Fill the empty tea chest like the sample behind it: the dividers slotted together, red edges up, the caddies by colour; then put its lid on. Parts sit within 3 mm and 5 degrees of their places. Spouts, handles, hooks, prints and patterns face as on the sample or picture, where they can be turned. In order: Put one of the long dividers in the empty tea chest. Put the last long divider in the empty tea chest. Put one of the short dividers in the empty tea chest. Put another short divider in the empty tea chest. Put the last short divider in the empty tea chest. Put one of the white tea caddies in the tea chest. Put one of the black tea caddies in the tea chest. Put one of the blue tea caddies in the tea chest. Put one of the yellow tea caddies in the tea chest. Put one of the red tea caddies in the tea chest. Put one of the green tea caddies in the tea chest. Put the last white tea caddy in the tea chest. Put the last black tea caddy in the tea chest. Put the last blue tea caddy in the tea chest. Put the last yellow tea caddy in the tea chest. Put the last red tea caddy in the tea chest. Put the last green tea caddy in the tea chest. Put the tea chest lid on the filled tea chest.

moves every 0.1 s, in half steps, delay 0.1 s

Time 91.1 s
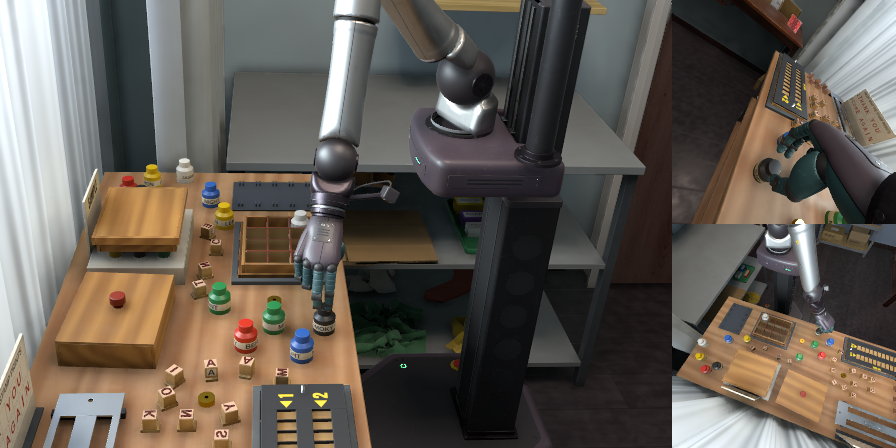C530 R507704542500600500482500402031t515523624i524570626m506570625r490540566l478539560e518574609

R499522504499500498500
R499528504
R501528502
R501522502
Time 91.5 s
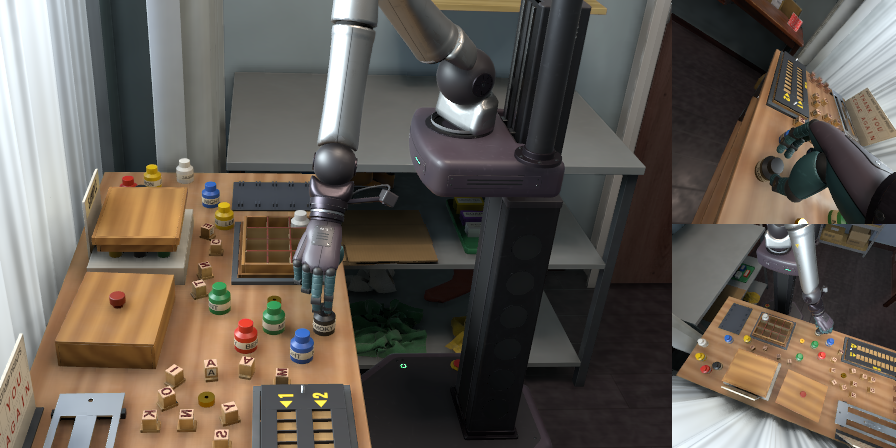C530 R507707542500600500482500402031t515523624i524570626m506570625r490540566l478539560e516576607

R503514501
hold
hold
hold
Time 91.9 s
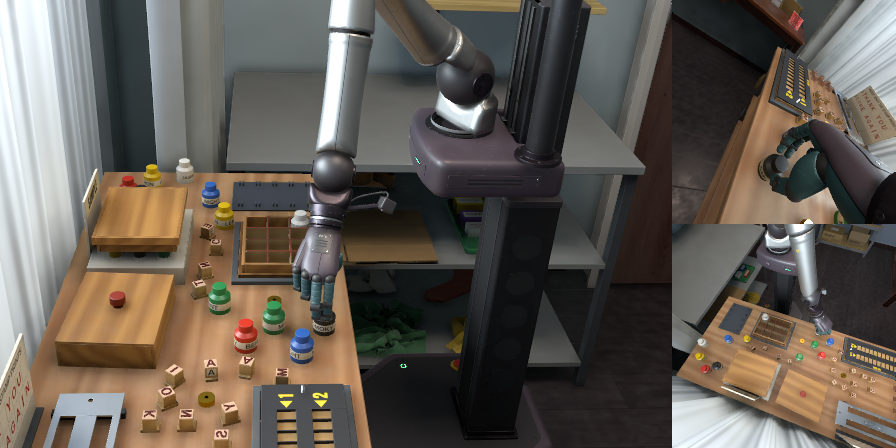C530 R507710542500600500482500402031t515523624i524570626m506570625r490540566l478539560e515578605

Rt500505500i500494500m500495500
hold
Rt500505500i500494500m500495500
Rt500504500i500494500m500495500
Rt500499500i500496500m500495500
